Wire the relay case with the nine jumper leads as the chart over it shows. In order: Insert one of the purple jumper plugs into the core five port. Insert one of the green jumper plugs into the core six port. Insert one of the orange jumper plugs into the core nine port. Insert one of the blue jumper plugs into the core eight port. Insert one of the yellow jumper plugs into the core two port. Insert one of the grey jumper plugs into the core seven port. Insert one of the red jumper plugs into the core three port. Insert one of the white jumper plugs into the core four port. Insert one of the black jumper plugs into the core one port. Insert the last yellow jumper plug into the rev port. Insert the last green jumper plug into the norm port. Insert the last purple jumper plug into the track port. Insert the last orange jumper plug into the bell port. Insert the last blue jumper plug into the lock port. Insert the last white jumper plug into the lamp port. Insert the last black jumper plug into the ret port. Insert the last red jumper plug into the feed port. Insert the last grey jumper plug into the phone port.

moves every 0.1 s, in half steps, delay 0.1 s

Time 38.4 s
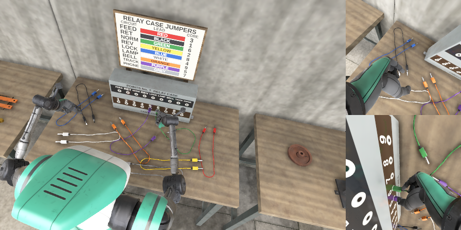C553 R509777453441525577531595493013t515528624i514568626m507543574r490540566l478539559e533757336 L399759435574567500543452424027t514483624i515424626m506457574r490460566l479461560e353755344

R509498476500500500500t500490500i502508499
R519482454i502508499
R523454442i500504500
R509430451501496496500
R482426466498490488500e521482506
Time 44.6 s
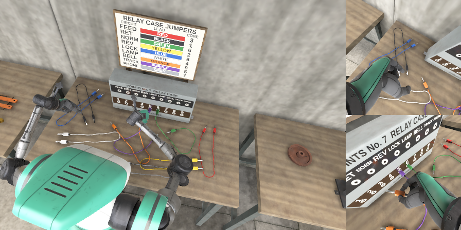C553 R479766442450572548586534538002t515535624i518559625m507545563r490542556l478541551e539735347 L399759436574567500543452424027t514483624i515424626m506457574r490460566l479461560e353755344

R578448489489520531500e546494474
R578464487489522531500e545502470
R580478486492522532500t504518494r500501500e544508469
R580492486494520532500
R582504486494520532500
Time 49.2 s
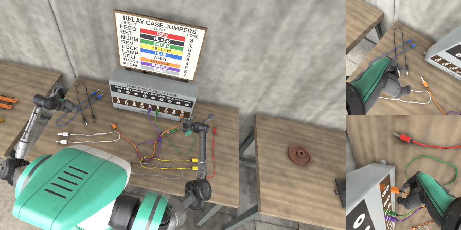C553 R547778443435528571529595490009t515530624i516563625m507545563r490543557l479541551e558745327 L399759436574567500543452424027t514483624i515424626m506457574r490460566l479461560e353755344

R504494524i500501500l500499503
R504492530m500500502r500498503l500500502
R501494534r500500502
R501496527i501497499m500500502r500500501l501500502
Ri501496500m500500502l501500502
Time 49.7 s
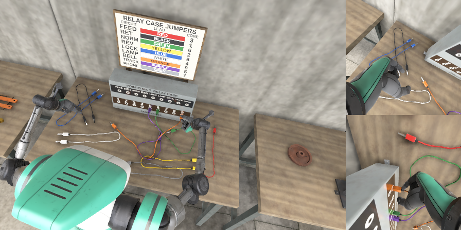C553 R547777447435529570529595489011t515529624i515567625m507543569r490540564l478539556e555742332 L399759436574567500543452424027t514483624i515424626m506457574r490460566l479461560e353755344

Rm499500502
Ri501494499m499500502
R501498515t499495500i501498499m500500502r500500501 L502506512501500502500
R505500496503500501500t499490500i501505499m500500502l500500501e516502484 L507514535506494504500
R513496475t500489501i502507500e529508467 L513526565513488508500
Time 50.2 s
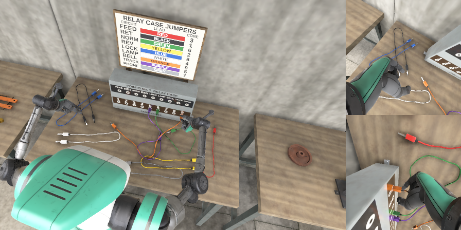C553 R547777447435529570529595488013t515528624i514569625m506543572r490541565l479539558e555742333 L399759436574568500544453423027t514483624i515424626m506457574r490460566l479461560e353755345

R523476455500500500500t500493500i501508500m500500501 L518534587518484511500
R527444443i500504500r500499501 L519536597521482514500
R524416439500496494500 L520538601522480516500
R520408441500492487500i499500500 L522540604522478516500
R524418437499488477500 L521542609523478518500
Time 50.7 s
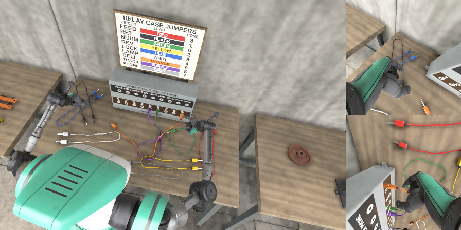C553 R552768437435530570531594488027t515518624i516576625m506543574r490540566l479539559e564742322 L403768458565573519557469424027t514483624i515424626m506457574r490460566l479461560e358755354

R530438431499486471500 L521544609523478518500
R534448425499484466500 L522544606521478518500
R533452422501482464500 L524546599521480518500
R535460421501480464500e537464433 L521550582518484517500
R539470420501478466500 L516556560513488513500
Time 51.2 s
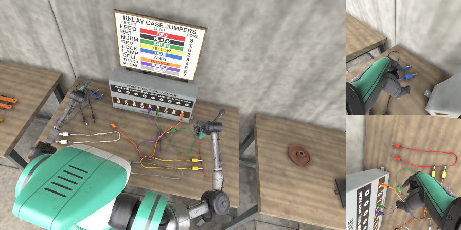C553 R559752419437546563555583493027t515518624i515576625m506543574r490540566l479539559e574735309 L408779486549577542573491432027t514483624i515424626m506457574r490460566l479461560e376756368

R542480417504478467500 L509548533506492506500
R545492414506476468500 L504534513503496503500
R549508412507472470500 L501516502
R555520410508470474500
R555532412510470478500 L499502498
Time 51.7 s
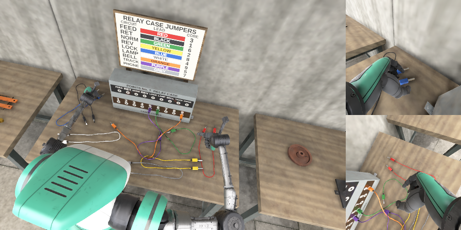C553 R571749397441562553576564510027t515518624i515576625m506543574r490540566l479539559e582725286 L410789494541577549576500435027t514483624i515424626m506457574r490460566l479461560e385756372

R555540417510470480500
R548540427510474484500
R540532443509480489500
R525518467506488492500
hold
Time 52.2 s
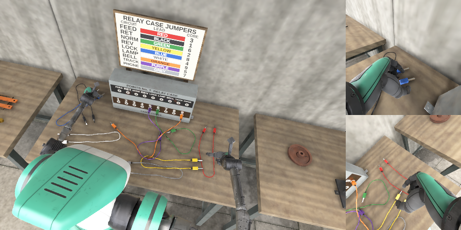C553 R583759378440567545580550533027t515518624i515576625m506543574r490540566l479539559e580701264 L410790494541577549577500436027t514483624i515424626m506457574r490460566l479461560e385757372

hold
hold
hold
L492518503t501497501i500503500
L485538505500502500500t501492501i500509500
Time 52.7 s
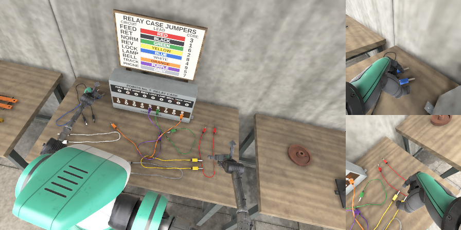C553 R584760376441567544580548535027t515518624i515576625m506543574r490540566l479539559e579699263 L410790494541577549577500436027t514483624i515424626m506457574r490460566l479461560e385757372

L487548504500504500500t500488500i500513500
L494540502t500488500i500513500
L497524499t500489500i500507500
L499508498t500496500i500506500
Lt500496500
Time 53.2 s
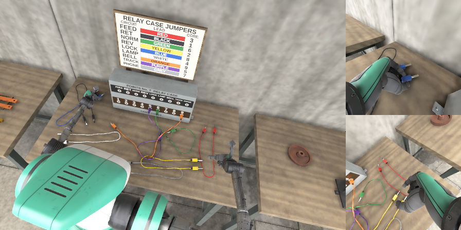C553 R584760376441567544580548535027t515518624i515576625m506543574r490540566l479539559e579699263 L408799495542577548575500434006t515469625i515438626m506457574r490460566l479461560e387757372

L500500500t500495498i501508498
Lt501487496i502513495m500500497r500500497l500500498
Lt501486495i502515494
Lt501488496i502511496m500500497r500500497l501500497
Lt501485495i502513495m500500497r500500497l501500497
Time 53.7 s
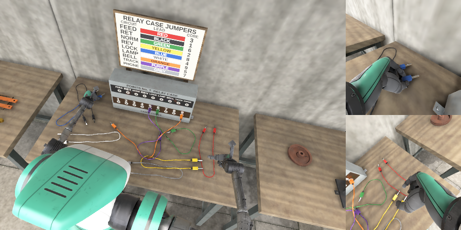C553 R584760376441567544580548535027t515518624i515576625m506543574r490540566l479539559e579699263 L407799495542577548575500434002t515467624i516442625m506457572r490460564l479461558e387757372

Lt502483494i503516494m500500497
Lt502482493i503518493m500500497r500500497l500500498
Lm500500497r500500497l500500498
Lm500500497l500500498
L499494498t502482494m500500497r500499497l500499498
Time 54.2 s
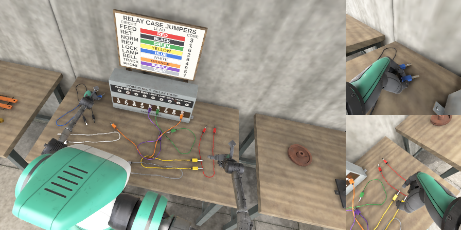C553 R584760376441567544580548535027t515518624i515576625m506543574r490540566l479539559e579699263 L408799495542577548575500434002t515466624i516442625m506456568r490460560l479461554e387757372

L500470494499498498500m500500497l500499498
L501446485498498494500
L504438454492494488500m500499498r500499499l500499499e460508475
L508448424487492479500e451518459
L511462399482490472500t502483494i503517493r499499499l500499499e449524447
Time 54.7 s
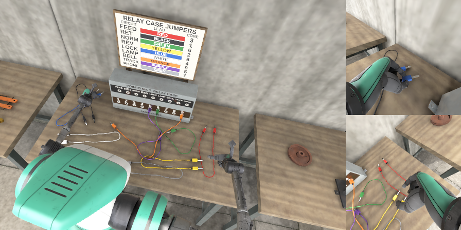C553 R585760376441567544580548535027t515518624i515576625m506543574r490540566l479539559e579699263 L408791491544576548577495436002t515466624i516442625m506456564r490459557l478459552e382758370

L514470390481488468500e455526441
L518474389481488468500
L525474391481488468500
L538472397479488467500
L552472403479488467500
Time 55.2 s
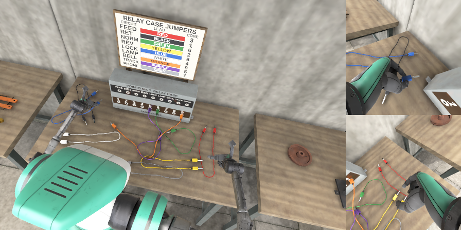C553 R584760376441567544580548535027t515518624i515576625m506543574r490540566l479539559e579699263 L413782464558569542578466447002t515466624i516442625m506455563r490458556l478458551e372765355

L566470413481488466500
L577472422481490468500e529522486
L590470435480490473500
L598470445481490475500
L603470454483490474500
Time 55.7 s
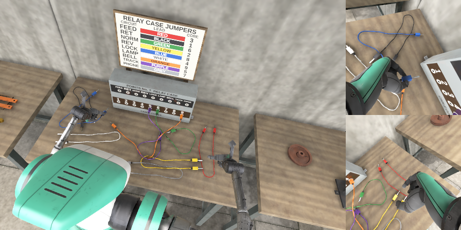C553 R584760376441567544580548535027t515518624i515576625m506543574r490540566l479539559e579699263 L430774442572558538570439463002t515466624i516442625m506455563r490458556l478458551e378771349

L606472459484492476500
L607472461484492476500e571508517
L605470461486492477500e570506515
L603472462486490477500e569504511
L606472463486490475500e550496517
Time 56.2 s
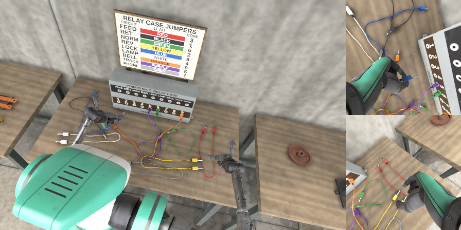C553 R585760376441567544580548535027t515518624i515576625m506543574r490540566l479539559e579699263 L457766431580548537557421479002t515466624i516442625m506455563r490458556l478458551e395774353

L608476464487492475500e530490522
L609484466489492472500e521490520
L609498473488492470500e528496508
L611508478489494468500e543504490
L611524486493496466500t504483494r500499500e549512471
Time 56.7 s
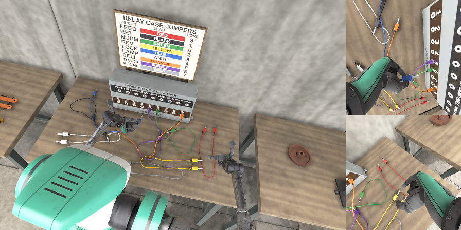C553 R584760376441567544580548535027t515518624i515576625m506543574r490540566l479539559e579699263 L485761422586533540539408493002t515466624i516442625m506455563r490458556l478458551e406773357

L607538492495498466500t502482494i503519493e546516462
L590544500496500468500e535514465
L568542503498502473500
L535528503
L511512503500500494500t502485495i503516494
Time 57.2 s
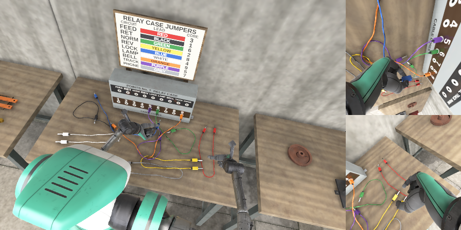C553 R585760376441567544580548535027t515518624i515576625m506543574r490540566l479539559e579699263 L510768421591511540513401498002t515466624i516442626m506455563r490457556l478458551e416776350

Lt502486496i503515495
Lt502487496i503514495
Lt502488497i502513496
Lt502489497i501512496
Lt501491498i500510497 B499498501
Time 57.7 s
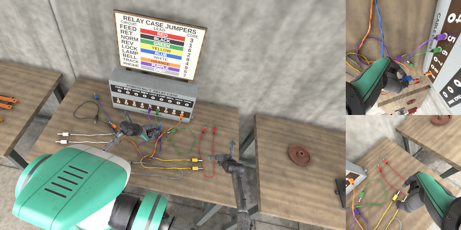C553 R584760376441567544580548535027t515518624i515576625m506543574r490540566l479539559e579699263 L512769421591509540510401498003t515466624i517442626m506455563r490457556l478458551e417776349

Lt501492498i501509497 B497492504
Lt501494499i501507498m500500501r500500501l501500501 B495483509
Lt501495499i501506498m500500502r500500502l501501502 B492474514
R507502496501500502500 Lt501495499m500501504r500501503l501501503 B490466517
Lt501496499i500505499m500501504r500501503l500501503 B488460520
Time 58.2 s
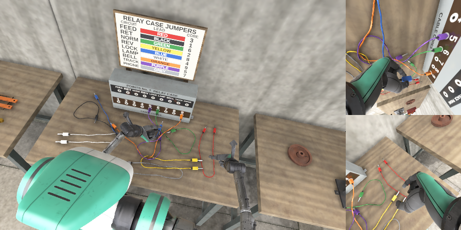C553 R587759376440568543580548537027t515518624i515576625m506543574r490540566l479539559e585699262 L513770419591508542510400499004t514467625i516441626m507455564r490458557l478459552e420776344

Lm500501504r500501503l500501503 B487457522
Li501505499m500500503r500501503 B487457523
Lm500500503l501501502 B488458521
Lr500500502 B489461520
Lm500500502r500500502l501500501 B490467517
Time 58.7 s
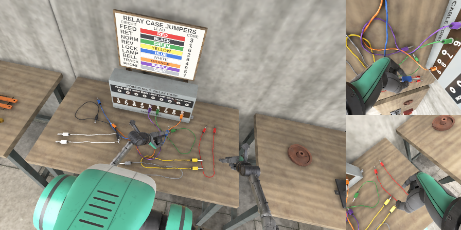C553 R600760372436567538576548543027t515518624i515576625m506543574r490540566l479539559e605699259 L523769410587509548510401499003t513467625i516441626m507456570r490459562l478460556e435776329

Ll500500501 B492475514
B494483509
Lr500500501l500500501
Lt502497500i500504499m500500501
hold
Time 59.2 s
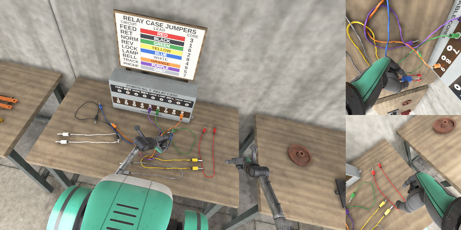C553 R607760371434567535574548546027t515518624i515576625m506543574r490540566l479539559e617699259 L528769406585509552510401500003t513467625i516441626m507457571r490459563l478461557e444776321

hold
Li500505499
Lt501496499
hold
hold
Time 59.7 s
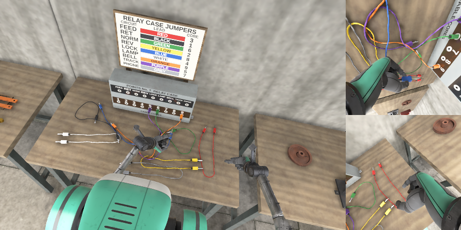C553 R606760372435567535574548546027t515518624i515576625m506543574r490540566l479539559e617699259 L528770406585509552510401500003t514467625i515441627m507457572r490459564l478461558e444776321

hold
L497488531504508499500
L497482564506514499500
L502498589
L508528598
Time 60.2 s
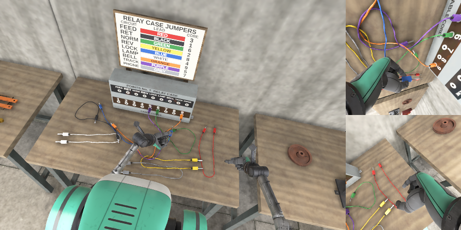C553 R606759371435567535575548546027t515518624i515576625m506543574r490540566l479539559e617699259 L528768412587507548510401497003t514467625i515441627m507457572r490459564l478461558e444774326

L513546595496496501500
L515552585494492501500e519458551
L515550570496492501500e509456549
L509546559498494500500e511460541
L506534544498496500500e513468528
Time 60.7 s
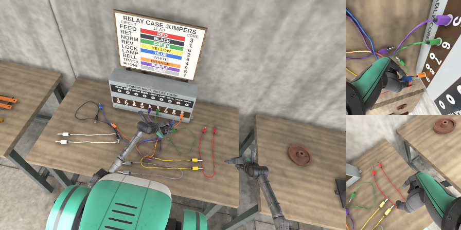C553 R606760372435567535575548546027t515518624i515576625m506543574r490540566l479539559e617699259 L531778435586508550510401499003t514467625i515441627m507457572r490459564l478461558e449763339

L505524528e508478521
L504510513e499486514
Le494492509
L500500500
hold
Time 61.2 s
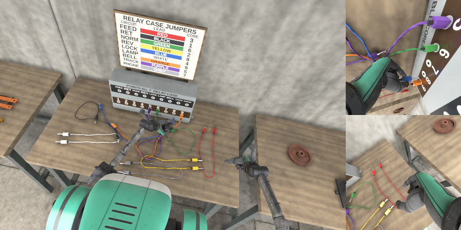C553 R606760372435567535574548546027t515518624i515576625m506543574r490540566l479539559e617699259 L532783441585509551510401500003t514467625i515441627m507457572r490459564l478461558e450758344

hold
hold
Lt502487496i502514495
Lt504474490i505527488m500500498r500500498l501500498
Lt506461481i508539478m500500497r500500497
Lt506459478i509540475m500500497l501499498
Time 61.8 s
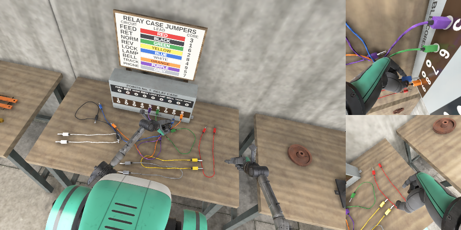C553 R606760372435567535574548546027t515518624i515576625m506543574r490540566l479539559e617699259 L532783441585509551510401500002t514466625i516442626m507456571r490459563l479461557e450758345

Lm500500497r500500497l501499498
Lm500500497l500500498
Lm500500497r500500497l500500498
Li509541475m500500497l500500498
hold
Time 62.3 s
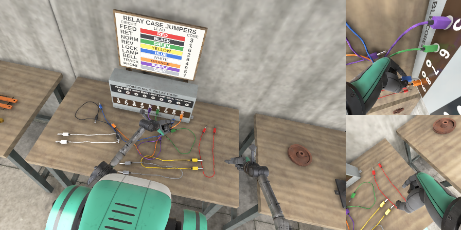C553 R606760372435567535574548546027t515518624i515576625m506543574r490540566l479539559e617699259 L532784441585509551510401500000t513465624i516442626m507456567r490459559l479460554e450758345

L498498502498496500500t508460479m500500497r500499498l500499498
L499498504492492501500
L499498506488488502500
L499498506486488502500m500499499r500499499l500499499e506482513
L499500504488490502500
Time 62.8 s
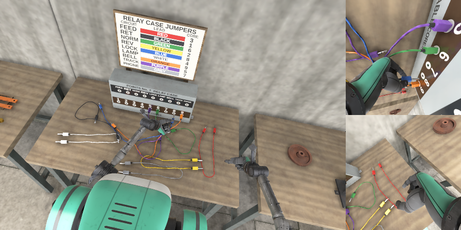C553 R606760372435567535574548546027t515518624i515576625m506543574r490540566l479539559e617699259 L531783443582513556511401507000t512465624i516442626m507456563r490458557l478459551e451756345

L499498504492492501500e498484513
L498500502494496501500
hold
hold
hold
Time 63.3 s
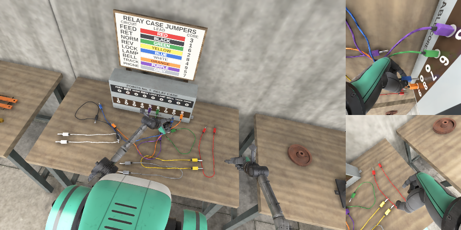C553 R606760372435567535574548546027t515518624i515576625m506543574r490540566l479539559e617699259 L531784444579517558512402513001t512465624i516442626m507455563r490458556l478458551e451753348

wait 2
L503498508496500501500
L505496515494500501500e511472518
L506496523e512464522
L505498526e514462520
L507498525e522458518
